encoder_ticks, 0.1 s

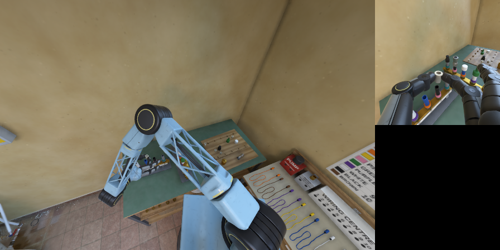R joints -45 68 44 108 -102 110 -98, 421 518 324, 91 -28 -30, -34 -93 -15, 11, tips 0 -16 176, 30 100 173, 0 18 178, -30 100 174. Torso joints 732. Base. Head 3 47. Camera 20 208 1103, 68 4 -73, 5 -100 0
1532,2821,2543,3280,888,3296,936,11,0,-16,176,30,100,173,0,18,178,-30,100,174,732,0,0,2048,2083,2583

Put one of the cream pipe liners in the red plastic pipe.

1457,2857,2501,3185,832,3301,834,0,0,-12,174,30,100,173,0,11,176,-30,101,173,733,0,0,2048,2083,2583
